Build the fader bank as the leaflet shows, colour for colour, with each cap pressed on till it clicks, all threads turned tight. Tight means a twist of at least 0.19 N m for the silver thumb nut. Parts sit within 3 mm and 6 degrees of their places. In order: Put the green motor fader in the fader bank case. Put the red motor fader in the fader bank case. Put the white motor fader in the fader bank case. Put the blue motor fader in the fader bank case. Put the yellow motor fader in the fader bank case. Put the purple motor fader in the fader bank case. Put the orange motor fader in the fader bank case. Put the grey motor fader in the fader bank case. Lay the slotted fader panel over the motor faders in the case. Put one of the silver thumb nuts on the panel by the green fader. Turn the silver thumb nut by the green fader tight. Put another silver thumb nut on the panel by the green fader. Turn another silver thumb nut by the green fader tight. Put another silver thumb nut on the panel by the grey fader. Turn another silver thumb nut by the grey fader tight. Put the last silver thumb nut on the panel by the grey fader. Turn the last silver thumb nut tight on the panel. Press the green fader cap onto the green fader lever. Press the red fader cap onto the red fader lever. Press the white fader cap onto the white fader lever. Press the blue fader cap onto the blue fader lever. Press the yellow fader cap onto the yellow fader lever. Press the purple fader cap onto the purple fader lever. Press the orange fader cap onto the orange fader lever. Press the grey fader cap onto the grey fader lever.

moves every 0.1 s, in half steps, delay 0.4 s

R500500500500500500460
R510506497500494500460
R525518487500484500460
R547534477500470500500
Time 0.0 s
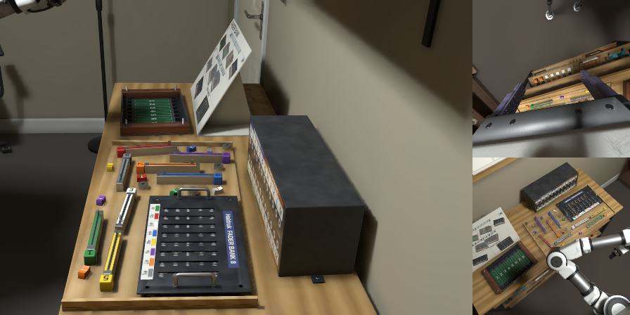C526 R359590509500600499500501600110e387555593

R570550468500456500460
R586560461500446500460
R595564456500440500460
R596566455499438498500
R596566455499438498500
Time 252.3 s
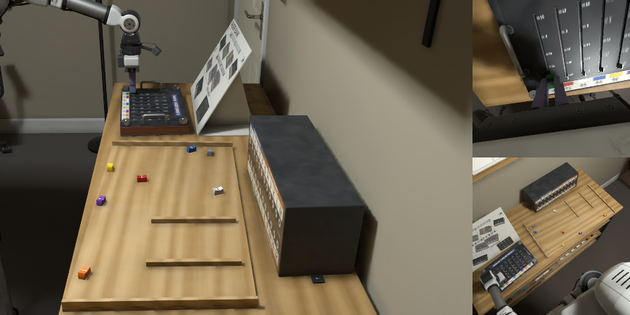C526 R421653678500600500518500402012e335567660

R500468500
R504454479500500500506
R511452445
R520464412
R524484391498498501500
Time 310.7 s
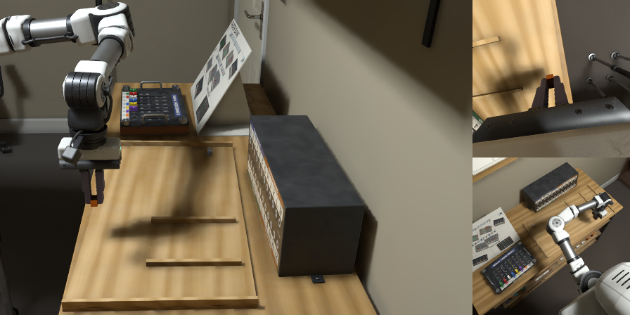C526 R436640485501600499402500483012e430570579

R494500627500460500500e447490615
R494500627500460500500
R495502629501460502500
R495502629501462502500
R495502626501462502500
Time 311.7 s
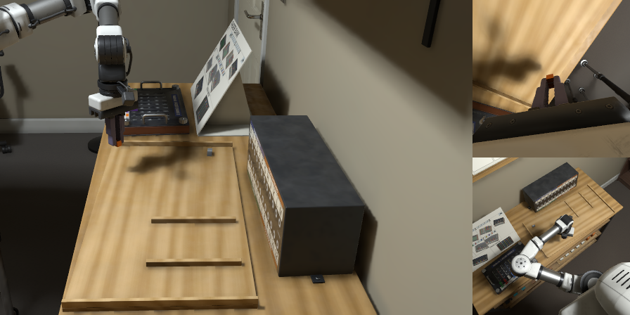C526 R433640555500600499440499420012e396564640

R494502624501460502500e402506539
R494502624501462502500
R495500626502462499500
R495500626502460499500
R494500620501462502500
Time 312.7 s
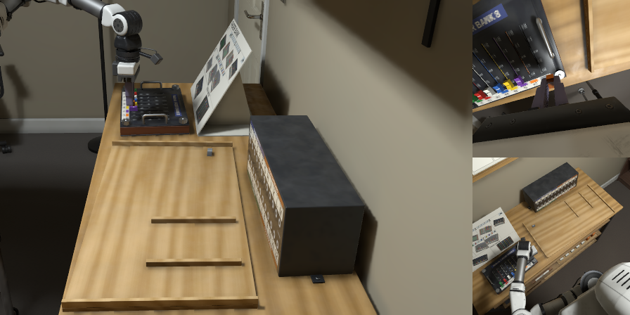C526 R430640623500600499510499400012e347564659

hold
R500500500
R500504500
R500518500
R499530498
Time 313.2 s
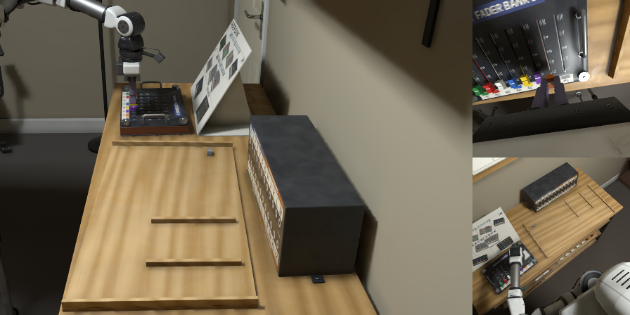C526 R429644631500600500518500402012e345566659

R501532497
R499526498
R500518500
R500512500
R500508500
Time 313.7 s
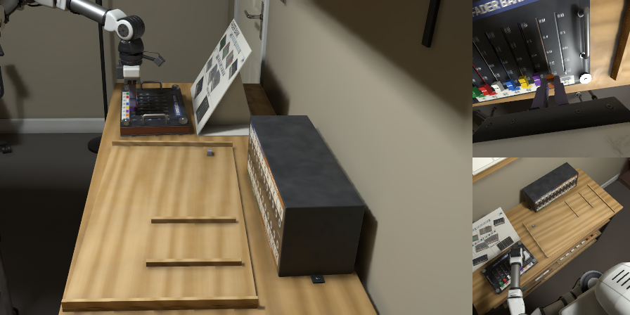C526 R429649631500600500518500402012e346568660

hold
hold
hold
R500506500
R500514500
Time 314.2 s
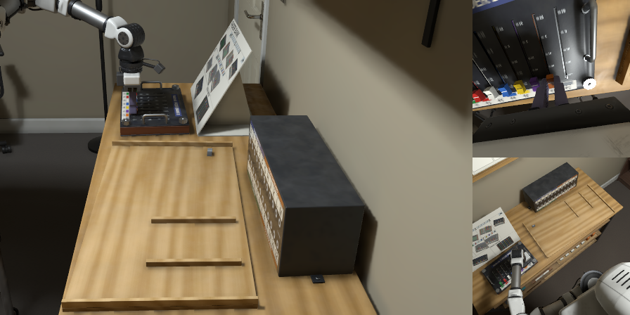C526 R429653630500600500518500402012e347570660

R497520499
R497526499
R497526499
R497524499
R497518499
R497508499
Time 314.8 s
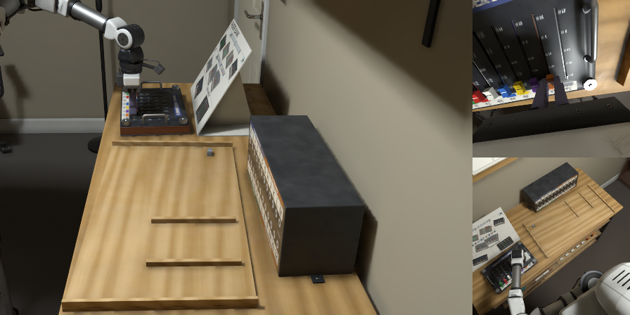C526 R429653631501600500517500402012e347570660

R497500499
R499494498
R499492498
hold
hold
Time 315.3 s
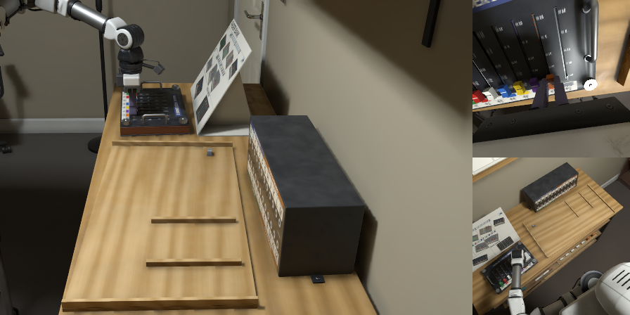C526 R429653631501600500518500402012e347570660

R499494498500500500510
R499494498500500500508
hold
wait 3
R501490502
R501470502
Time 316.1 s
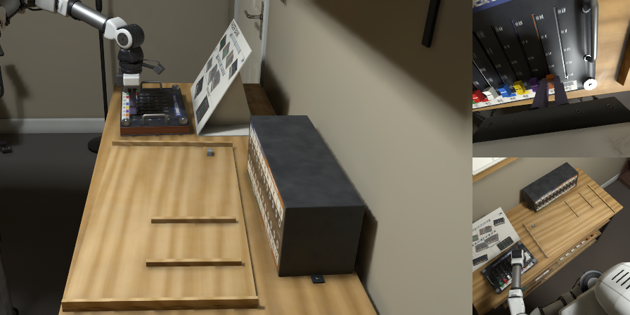C526 R429653630501600500517500402014e347570660

R511454491500492500506
R534450471500478500500
R558462452501462502500
R578482435501450502500
R588496429500444500500
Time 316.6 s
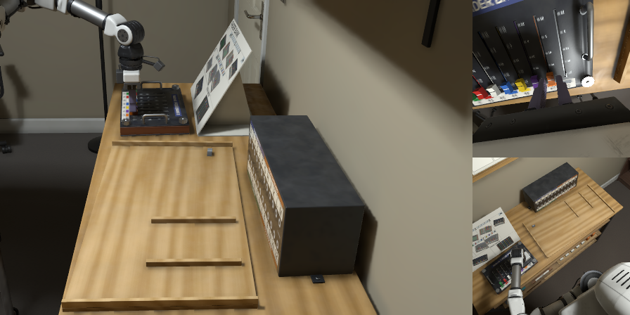C526 R429648630500600500518500402020e347566659

R591500426500442500500
R591500426500442500500e605506461
R591500426499442498500
R591500426501442497500
R591500426502442499500
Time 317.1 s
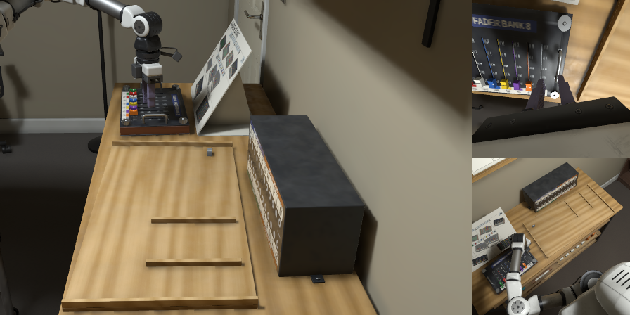C526 R448641615500600500557500418026e372563653

R591500426502442499500
R589500427500440500500
R581508433499446498500
R566526447501458497500
R542538466501474497500
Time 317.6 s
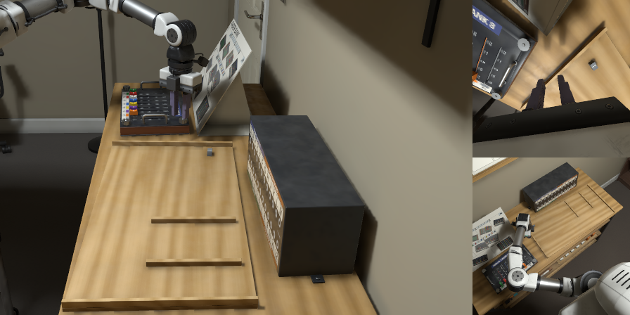C526 R473641594499600500592500460026e399564637

R518542487502488499500
R503532501
R499516503499500498500
hold
hold
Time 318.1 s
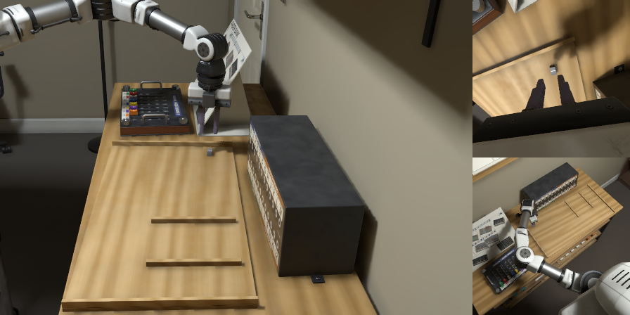C526 R490647580500600500600500497026e414570624

hold
hold
R500512500
R500526500
R500534500
R502534499500498500500
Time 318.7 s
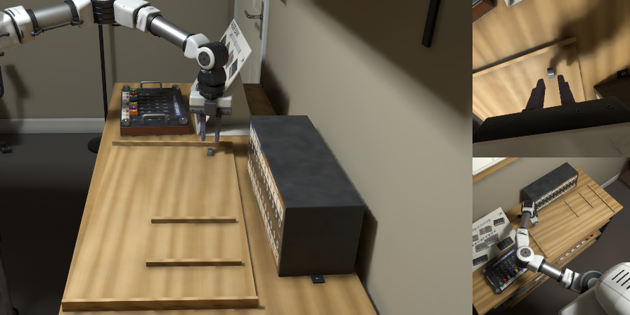C526 R490650580500600500600500498026e413571624

R500530500
R500526500
R500516500
hold
hold
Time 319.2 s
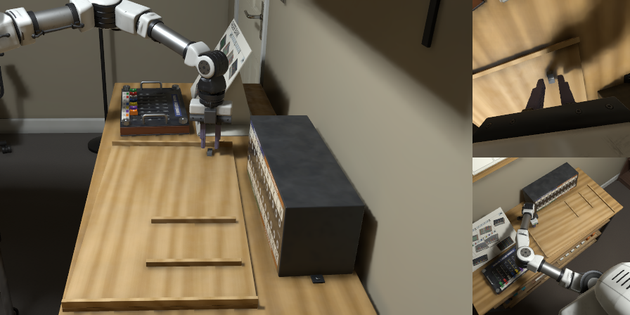C526 R490658580500600500600500499026e414575624

R500498500500500500474
hold
hold
hold
hold
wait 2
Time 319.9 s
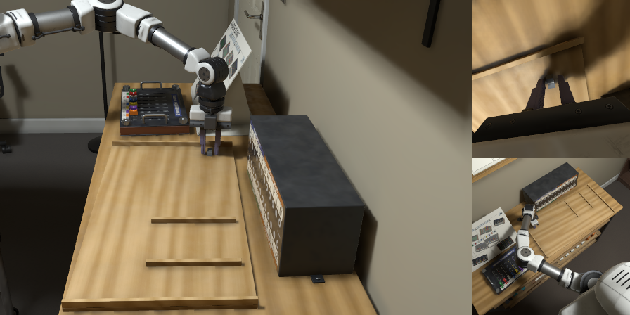C526 R490660580500600500600500499025e415576624

hold
R500478500
R498450501500502500500
R490418506500506500500
R477404516500514500500
R446430539501536502500
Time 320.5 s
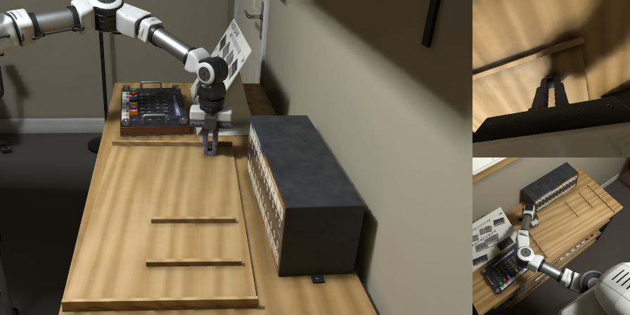C526 R490660580500600500600500499012e414575624

R414468562499558503500
R398492574498568501500e406490585
R396498575498568501500e402496578
R396502575499570503500e397496570
R396502575501570502500e391500564
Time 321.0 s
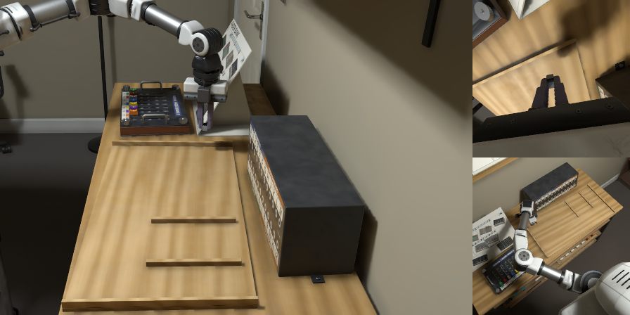C526 R482641586500600501598500479012e403564634

R394502576500570500500
R395502574499570503500
R400502571499566503500
R412504563498558501500
R439516543498540501500
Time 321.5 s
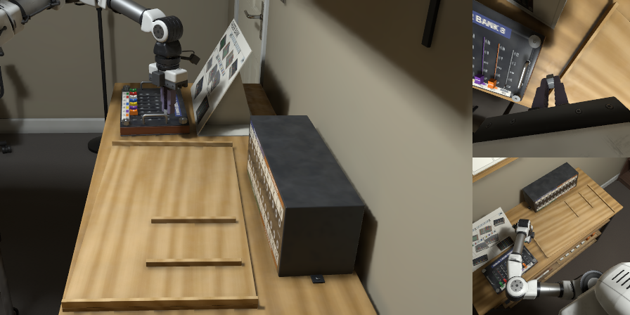C526 R454640607501600500565500424012e373563653

R468526521501522502500
R488520507
hold
hold
hold
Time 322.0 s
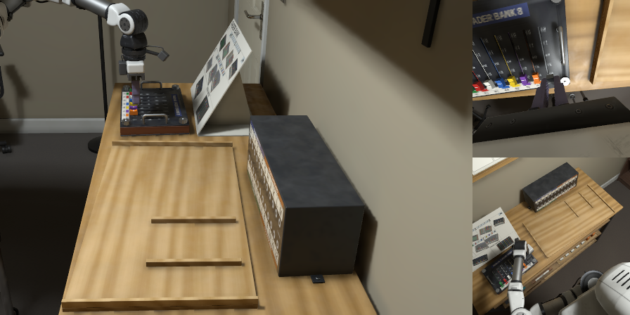C526 R432642622500600499520499402012e350565659

R501512502
R501524502
R500530500
R500528500
R500522500
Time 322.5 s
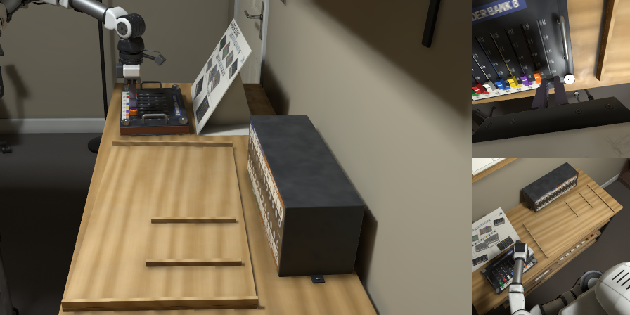C526 R431644623500600500518500402012e350566659

R500514500
R500510500
R500508500
R500506500
hold
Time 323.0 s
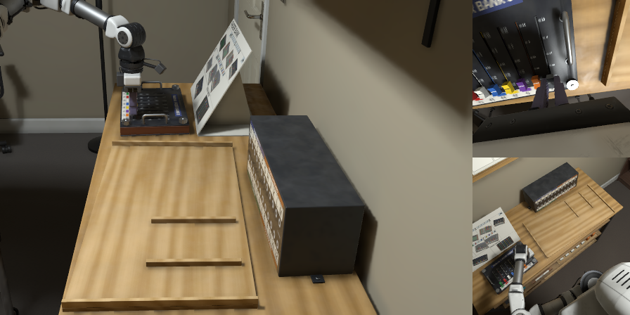C526 R431651623500600500518500402012e351569660

hold
hold
R500506500
R499514498
R497520499
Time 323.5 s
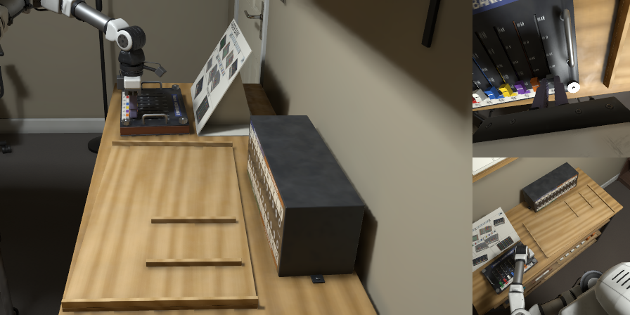C526 R431652623500600500518500402012e352570660

R497526499
hold
hold
R497516499
R497508499
R497500499
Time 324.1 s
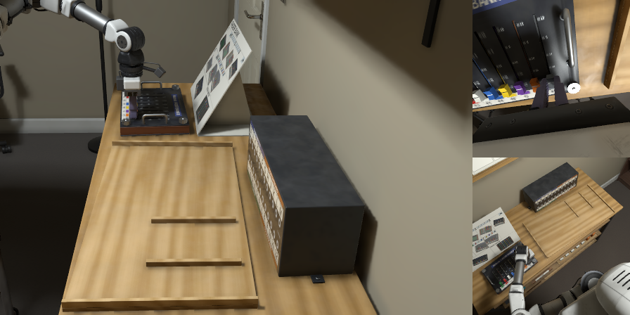C526 R431653623501600501518500402012e352570660

R498494501
R500492500
hold
hold
R500492500500500500510
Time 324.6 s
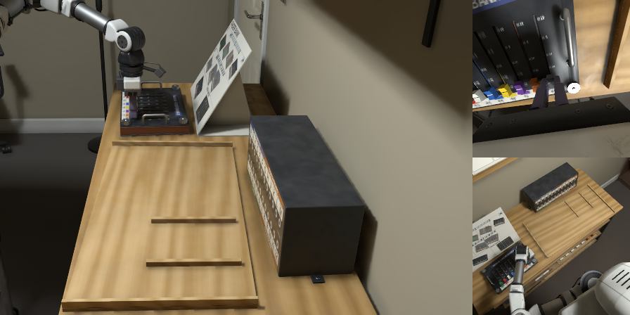C526 R431653623500600500518500402012e351570660

R500492500500500500508
hold
hold
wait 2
R500492500
R500474500
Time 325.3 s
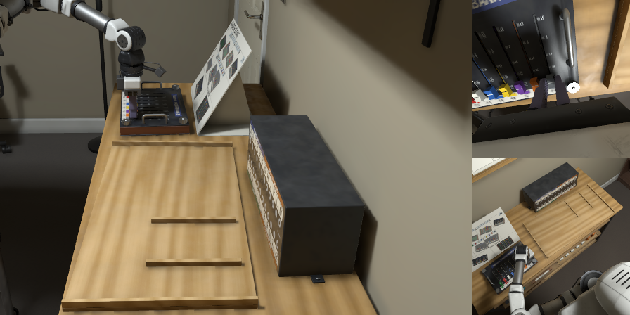C526 R431652623500600500518500402022e351569660

R500450500500500500540
R500430500
R498416501
R500412500
R500414500
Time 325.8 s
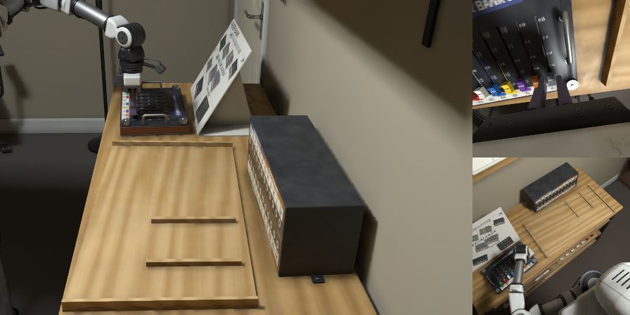C526 R431648623500600500518500402020e350566659

R500414500e491490496
R497414499e494506501
R493414500e491488496
R473428497e474476492
R442454492
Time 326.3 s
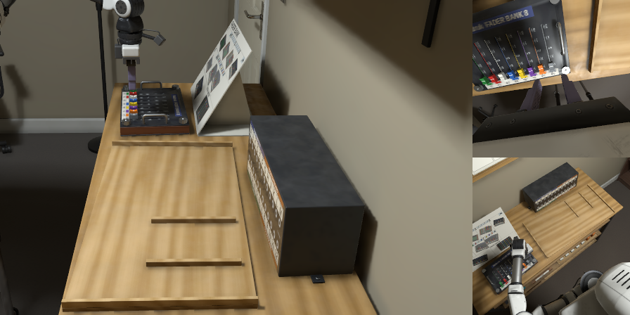C526 R431625623500600500518500402054e347557657

R432480491
R445494493
R465500495
hold
hold
